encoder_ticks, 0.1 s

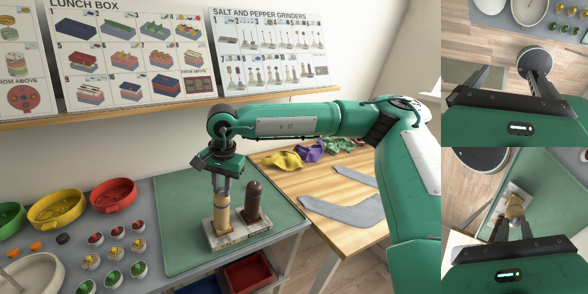R joints 111 46 -100 116 -75 88 -64, 499 -183 197, -1 0 -100, 74 68 0, 24. L joints 139 80 -98 128 124 -116 55, 335 383 335, 0 0 -100, 0 -100 0, 110. Torso joints 601. Base. Head -22 30. Camera 138 -33 567, 80 -32 -50, -37 -93 0
3309,2568,912,3368,1200,3053,1323,24,3632,2962,932,3502,3454,732,2672,110,601,0,0,2048,1799,2389

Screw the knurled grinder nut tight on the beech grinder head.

3325,2566,891,3371,1203,3039,1669,0,3632,2963,932,3503,3453,733,2671,110,601,0,0,2048,1799,2391
